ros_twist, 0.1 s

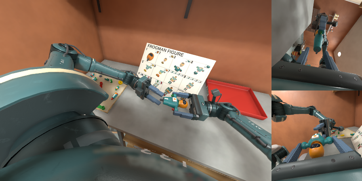R 424 158 158, -58 82 4, 82 58 1, 102. L 387 223 163, 7 -100 -5, 3 -5 100, 50. Base. Head 47 44. Camera 85 60 527, 49 53 -69, 73 -68 0

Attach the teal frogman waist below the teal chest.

right_twist: {linear: {x: 0.000, y: 0.000, z: 0.000}, angular: {x: 0.00, y: 0.00, z: 0.00}}
right_gripper: {position: 0.092}
left_twist: {linear: {x: -0.013, y: 0.030, z: -0.002}, angular: {x: 0.00, y: 0.00, z: 0.00}}
left_gripper: {position: 0.050}
cmd_vel: {linear: {x: 0.000, y: 0.000}, angular: {z: 0.00}}
head: {pan: 0.00, tilt: 0.00}
